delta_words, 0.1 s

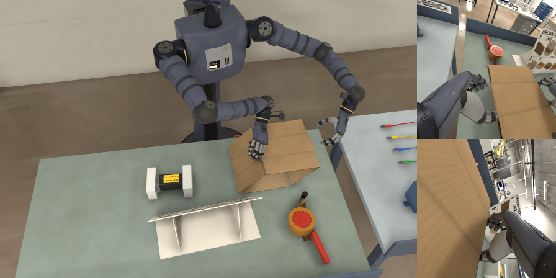R 142 1371 998, -48 83 -28, 21 -20 -96, 64, tips 14 8 124, 21 86 125, 4 87 125, -12 87 121, -28 89 109. L 441 1317 1047, -78 62 3, -21 -31 93, 65, tips 15 -7 124, 21 -87 126, 4 -87 125, -12 -88 122, -27 -89 109. Base. Camera 2273, -3 79 62, 100 4 0

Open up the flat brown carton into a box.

R left 16 up 6 near 2 tipaway 3 cw 1 tipright 5 open 1t501501500i500500500m500500500r500500500l501500499 L left 1 down 4 tipaway 2 tipleft 1t500500500i500500500m500500500r500500500l500500500 B500500500
